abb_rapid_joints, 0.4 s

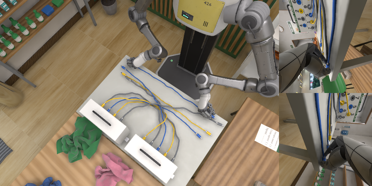R joints 0 32 -62 114 -44 -111 40, 360 -303 12, -5 -82 -57, 100 -7 0, 9, tips 16 33 134, 16 69 135, 7 47 80, -11 43 71. L joints 14 46 -77 116 -31 -110 53, 406 333 15, 7 83 -56, -100 7 -2, 8, tips 16 -33 134, 17 -66 135, 7 -47 80, -11 -43 71. Torso joints 794. Base. Camera 852 227 1252, -25 -26 -93, -56 83 -8
T_ROB_R: MoveAbsJ [0.0,32.1,-62.2,114.2,-44.5,-110.6,39.6], vmax, fine, tool0;
T_ROB_R: g_MoveTo 9.1;
T_ROB_R: Set_thumb [15.6,32.7,134.1];
T_ROB_R: Set_index [16.3,68.9,135.5];
T_ROB_R: Set_middle [6.8,47.3,80.5];
T_ROB_R: Set_ring [-10.6,43.5,71.2];
T_ROB_L: MoveAbsJ [14.3,45.8,-77.3,116.4,-31.1,-109.7,52.5], vmax, fine, tool0;
T_ROB_L: g_MoveTo 7.6;
T_ROB_L: Set_thumb [15.6,-32.8,134.3];
T_ROB_L: Set_index [16.6,-66.3,134.7];
T_ROB_L: Set_middle [6.7,-46.9,80.5];
T_ROB_L: Set_ring [-10.7,-43.3,71.4];
Set_torso [793.8];
Set_base [0.0,0.0,0.0];

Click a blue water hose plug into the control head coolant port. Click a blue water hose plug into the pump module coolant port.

T_ROB_R: MoveAbsJ [-0.3,32.2,-62.2,114.2,-44.2,-110.4,39.8], vmax, fine, tool0;
T_ROB_R: g_MoveTo 8.7;
T_ROB_R: Set_thumb [14.9,32.8,134.3];
T_ROB_R: Set_index [17.2,66.8,135.0];
T_ROB_R: Set_middle [6.7,47.2,80.3];
T_ROB_R: Set_ring [-11.2,43.0,71.4];
T_ROB_L: MoveAbsJ [11.9,45.2,-74.1,117.5,-32.2,-108.7,49.1], vmax, fine, tool0;
T_ROB_L: g_MoveTo 11.8;
T_ROB_L: Set_thumb [15.4,-32.9,134.3];
T_ROB_L: Set_index [15.7,-75.0,136.8];
T_ROB_L: Set_middle [6.6,-46.8,80.4];
T_ROB_L: Set_ring [-10.7,-43.3,71.5];
Set_base [0.1,-0.1,0.0];
